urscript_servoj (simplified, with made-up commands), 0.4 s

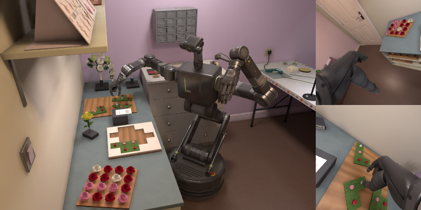R joints 96 119 -83 124 62 -72 61, 296 -587 137, 1 0 -100, 61 -79 0, 18, tips 15 24 125, 15 70 126, 6 43 74, -10 40 66, -21 39 59. L joints 116 57 -47 99 82 -116 36, 452 329 421, 0 0 -100, -100 0 0, 96, tips 15 12 123, 21 -106 124, 4 -106 125, -13 -107 122, -28 -104 102. Torso joints 177. Base. Camera 1548 667 973, -73 -50 -48, -55 83 -3
right: servoj([1.6739, 2.0836, -1.4452, 2.1598, 1.0819, -1.2588, 1.0716])
right: rq_move(208)
right: set_thumb([0.015, 0.024, 0.125])
right: set_index([0.015, 0.070, 0.126])
right: set_middle([0.006, 0.043, 0.074])
right: set_ring([-0.010, 0.040, 0.066])
right: set_little([-0.021, 0.039, 0.059])
left: servoj([2.0159, 0.9915, -0.8220, 1.7294, 1.4226, -2.0235, 0.6282])
left: rq_move(0)
left: set_thumb([0.015, 0.012, 0.123])
left: set_index([0.021, -0.106, 0.124])
left: set_middle([0.004, -0.106, 0.125])
left: set_ring([-0.013, -0.107, 0.122])
left: set_little([-0.028, -0.104, 0.102])
set_torso([0.177])
set_base([0.000, 0.000, 0.0000])

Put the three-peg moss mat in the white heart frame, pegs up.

right: servoj([1.6473, 2.1011, -1.6135, 2.1318, 0.9087, -1.2378, 1.3520])
right: set_index([0.016, 0.070, 0.125])
right: set_middle([0.006, 0.044, 0.074])
left: servoj([2.0178, 0.9906, -0.8217, 1.7286, 1.4225, -2.0249, 0.6280])
